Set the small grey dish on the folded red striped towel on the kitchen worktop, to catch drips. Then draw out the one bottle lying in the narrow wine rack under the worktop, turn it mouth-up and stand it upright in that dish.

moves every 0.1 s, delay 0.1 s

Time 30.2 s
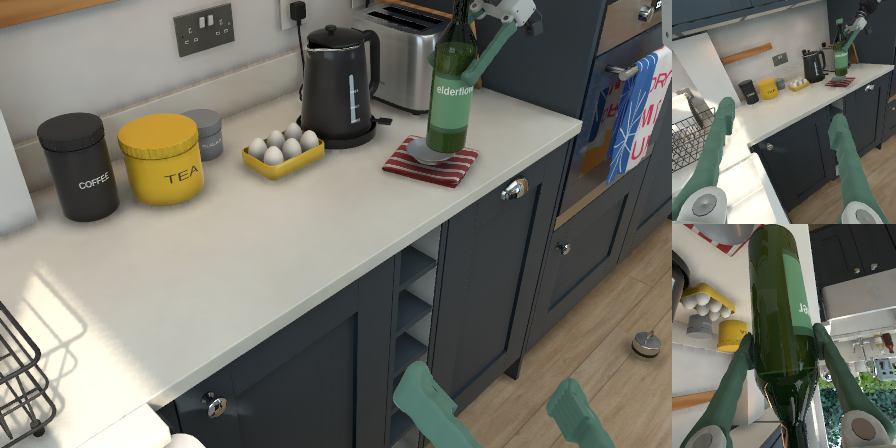C535 R543606526436568464549501413072e597495508 L522587331469507595587542526124e598611211

R494513534500513500500
R497515524500509501500
R498513514500506501500
R499510506
R500504502
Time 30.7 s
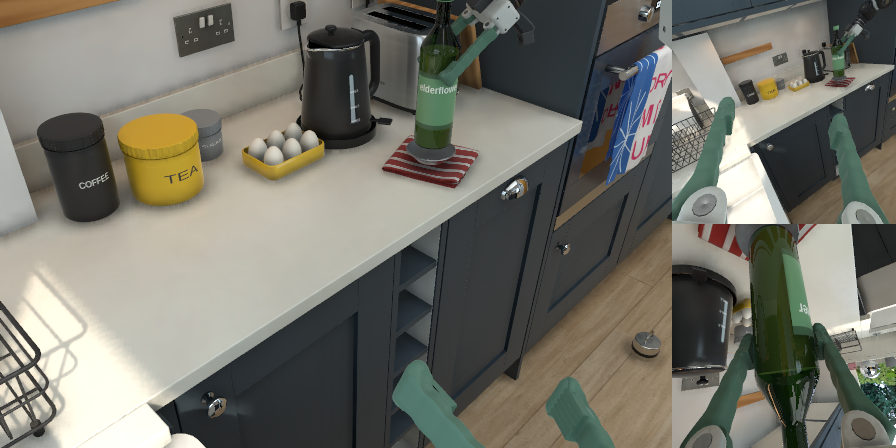C535 R540614540430567475533499406072e601504513 L522587331469507595587542526124e598611211

hold
R501496499
hold
hold
hold
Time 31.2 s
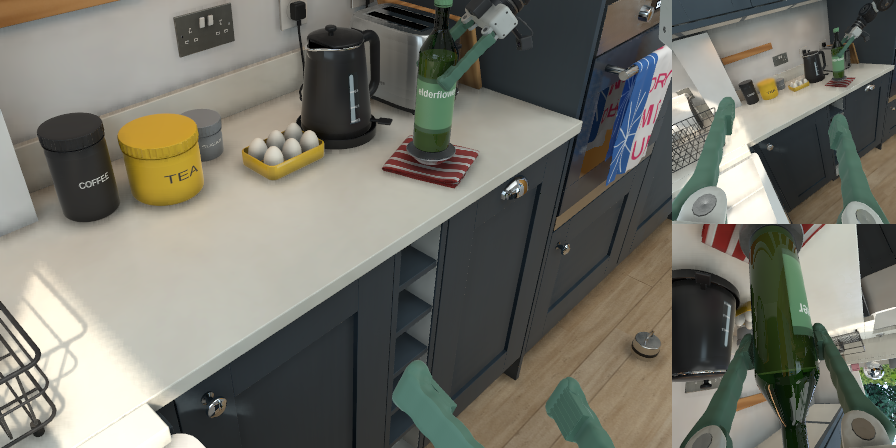C535 R540616541430568476533500406072e601504513 L522587331469507595587542526124e598611211

hold
R501496498
hold
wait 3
R501500499e496502501
R501502499
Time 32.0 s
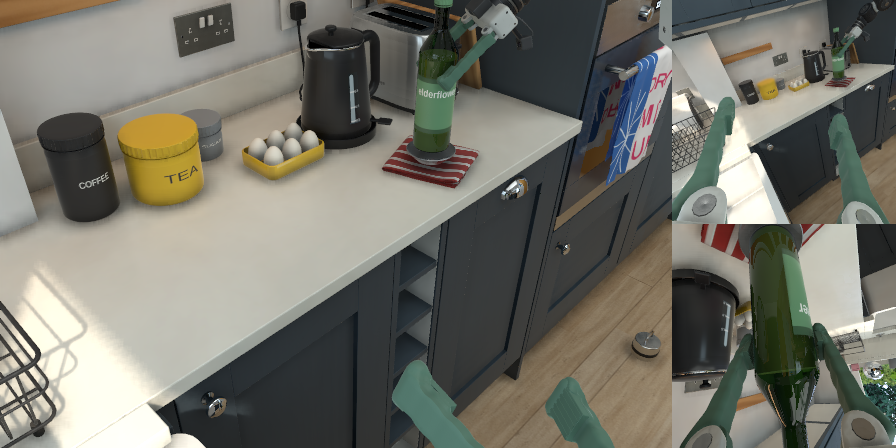C535 R540616541430568476533500406072e600504513 L522587331469507595587542526124e598610211

R502503499
R501502500
R502502500
R501502499
R501502499
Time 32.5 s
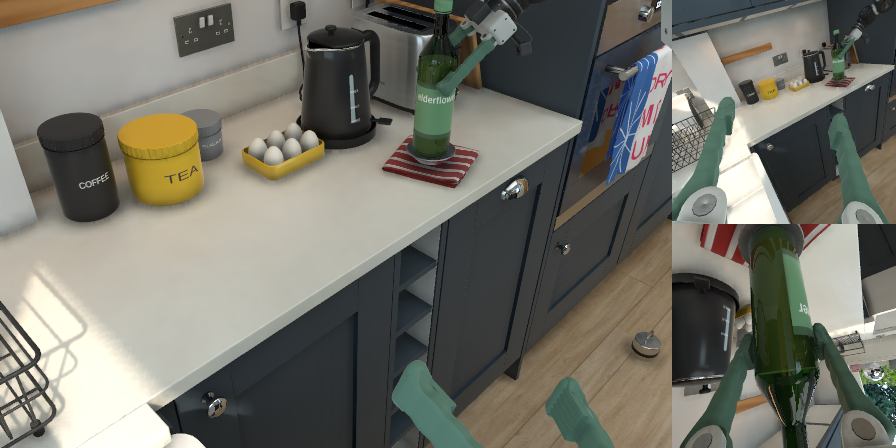C535 R541619540430568476533500406072e600507514 L522587331469507595587542526124e599610211

R501503499
R501497500
hold
hold
hold
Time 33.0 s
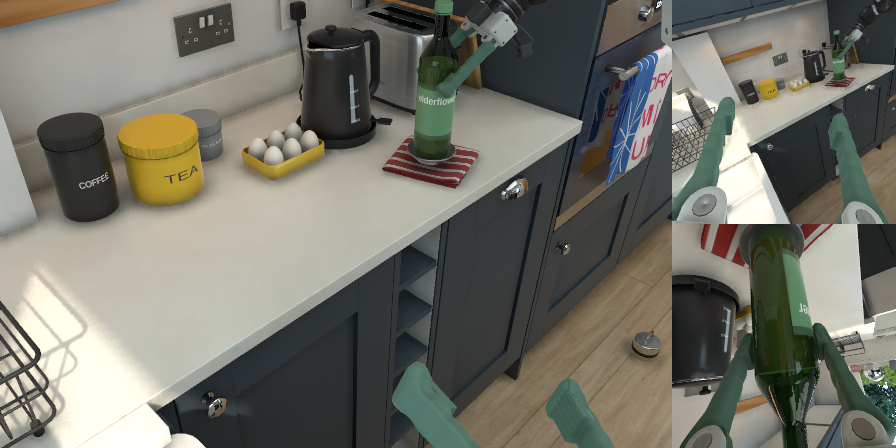C535 R541619541431568475533499406072e600507514 L522587331469507595587542526124e599610211

hold
hold
R501498499
R500501499501500500540
R500501499501500500540
R501501499500500500540
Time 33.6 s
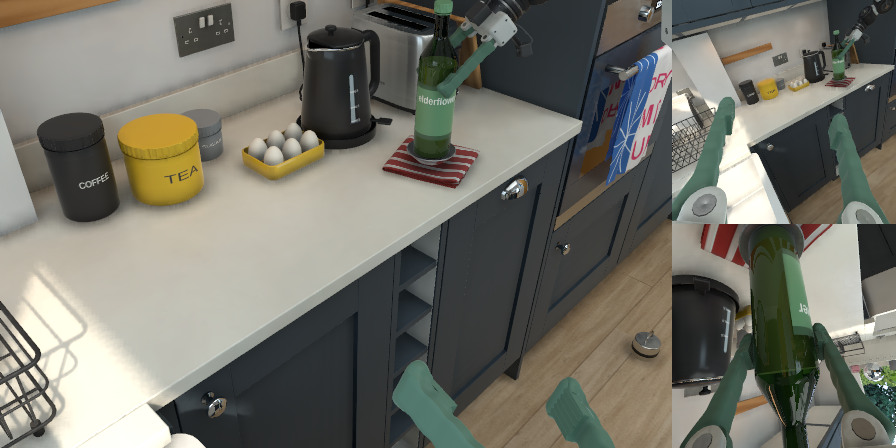C535 R541619540431568476533500406085e600506514 L522587330469507595587542526124e599610211

hold
hold
hold
hold
R504498501
